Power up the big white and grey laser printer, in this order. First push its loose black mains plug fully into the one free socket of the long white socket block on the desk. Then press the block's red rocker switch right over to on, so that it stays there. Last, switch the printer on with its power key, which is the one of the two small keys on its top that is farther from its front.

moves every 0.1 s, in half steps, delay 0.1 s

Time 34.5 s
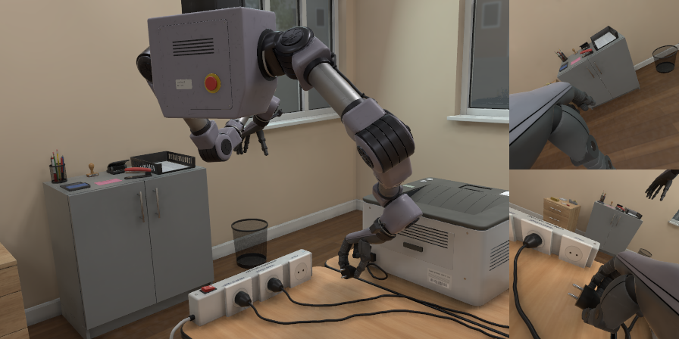C513 R560645545472595487446495584025t514524624i522567625m505562625r488543556l472540551e564548477 L495590711505600506579500439096t515512623i526395624m505394625r484394622l460398603e464571630

R482500497461538507500
R482500497461538507500
R482502497460538506500
R479504497460536506500
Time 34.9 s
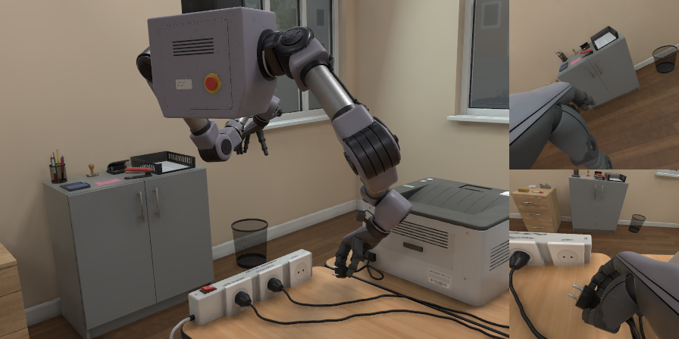C513 R556645544461587470470519593025t513524624i522567625m505562625r488543556l472540551e557551477 L495590711505600506579500439096t515512623i526395624m505394625r484394622l460398603e464571630

R477506498458538507500
R479506500460538509500
R479508500461538507500
R477508498460538506500t507531489m500485494
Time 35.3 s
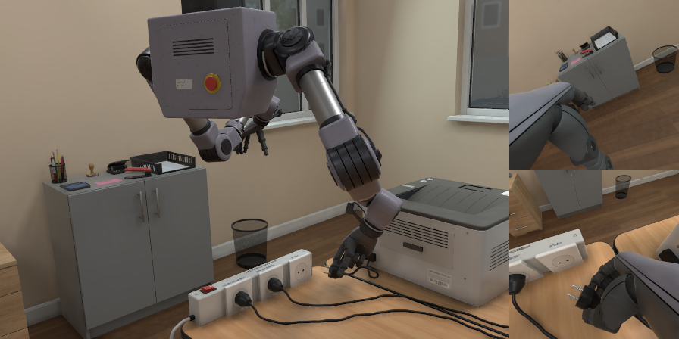C513 R551645543447574459492544589025t513524624i522567625m505562625r488543556l472540551e549558479 L495590711505600506579500439096t515512623i526395624m505394625r484394622l460398603e464571630

R477508498458538507500t505532489i498481495m500483493
R479508497458536507500
R479508497460536506500
R478508496461536507500t506534488i498480493m500482492
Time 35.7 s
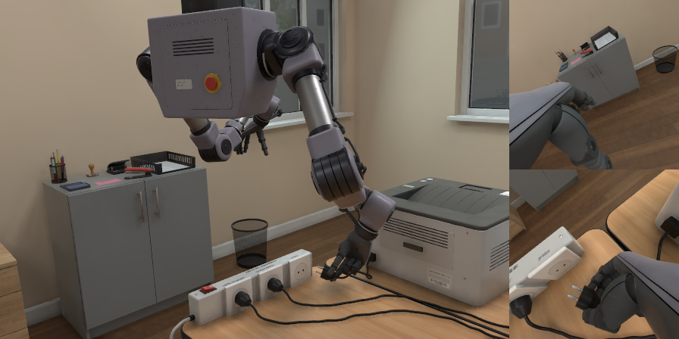C513 R545647543430556456513571570025t512524624i522567626m505562626r488543556l472540551e540566485 L495590711505600506579500439096t515512623i526395624m505394625r484394622l460398603e464571630

R478508496464534507500
R483508496470530505500
R486506496479522503500
R490502495486514502500
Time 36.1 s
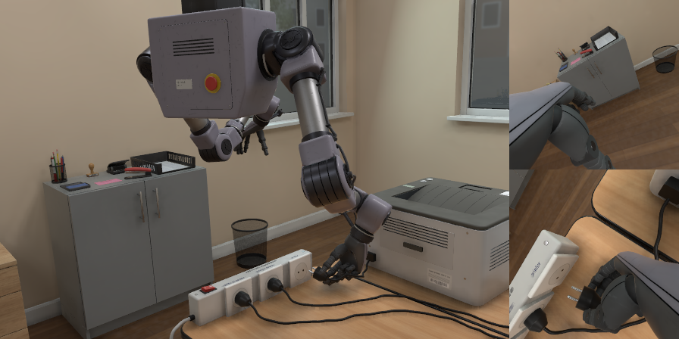C513 R541648543419544460522584549025t512524624i522566626m505562626r488543556l472541551e537568488 L495590711505600506579500439096t515512623i526395624m505394625r484394622l460398603e464571630

R493500495491508502500
hold
hold
hold
